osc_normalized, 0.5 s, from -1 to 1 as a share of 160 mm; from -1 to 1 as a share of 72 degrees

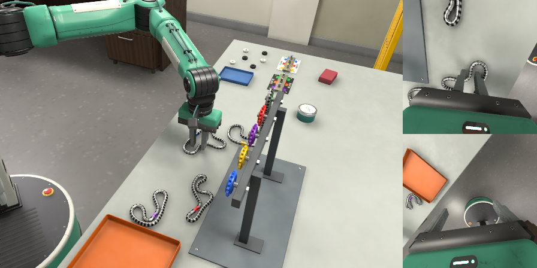R 625 84 223, 0 0 -100, 0 -100 0, 110. L 473 629 24, 0 0 -100, -80 -60 0, 22. Camera 1124 217 704, -64 42 -64, 51 86 5

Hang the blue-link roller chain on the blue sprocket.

[0.000, 0.000, 0.000, 0.000, 0.000, 0.000, -1.00, -0.002, 0.000, -0.061, 0.000, 0.000, 0.000, 0.60]
